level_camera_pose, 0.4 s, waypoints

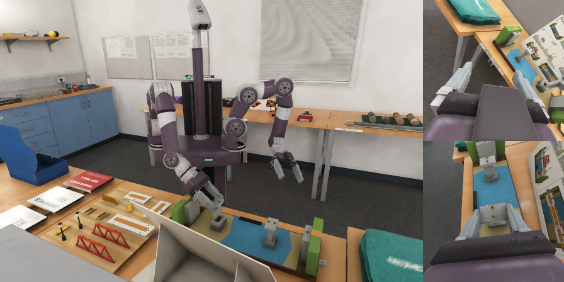R -3 538 806, 69 63 -35, -45 0 -89, 55. L 328 544 983, 9 41 -91, -90 -36 -25, 94. Base. Camera 651, -1 35 94, 100 3 0
R499635452569563465455500411055 L582636496509541409410464475094 B500500500

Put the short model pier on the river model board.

R499636452569563465455501411043
